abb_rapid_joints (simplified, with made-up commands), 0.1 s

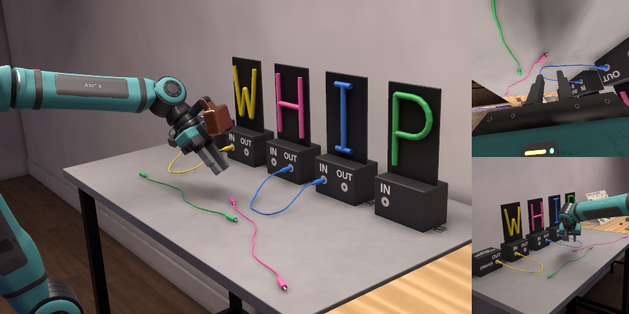R joints -9 -23 124 -38 59 71, 515 -51 86, 43 -47 -77, 74 67 1, 26. Camera 108 -1462 579, 29 91 -30, 94 -32 -6
MoveAbsJ [-8.6,-22.5,124.4,-37.8,59.2,70.8], v10, fine, tool0;
g_MoveTo 26.1;

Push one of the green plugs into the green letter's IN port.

MoveAbsJ [-2.8,-21.7,125.0,-39.9,62.6,77.4], v300, fine, tool0;
